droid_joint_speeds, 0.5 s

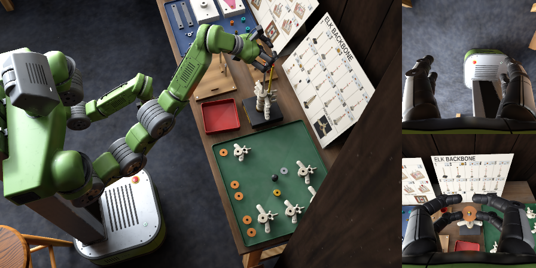R joints -22 80 33 24 16 -105 137, 784 1 1181, 80 0 -60, 0 -100 0, 15, tips 18 -18 129, 18 13 128, -18 20 131, -18 -19 131. L joints -3 -63 95 84 111 158 -156, 342 184 715, 0 0 -100, 0 -100 0, 126, tips 18 74 147, 18 -74 147, -18 -74 147, -18 74 147. Torso joints 476. Base. Camera 401 -746 2196, 7 47 -88, 96 -28 -7

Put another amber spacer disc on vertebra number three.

[0.00, -0.07, 0.05, 0.03, 0.00, -0.01, 0.00, 0.88, 0.000, 0.000, 0.000, 0.000, 0.000, 0.000, 0.000, 0.000, 0.000, 0.000, 0.000, 0.000, 0.00, 0.00, 0.00, 0.00, 0.00, 0.00, 0.00, 0.00, 0.000, 0.000, 0.000, 0.000, 0.000, 0.000, 0.000, 0.000, 0.000, 0.000, 0.000, 0.000, 0.000, 0.000, 0.000, 0.000]
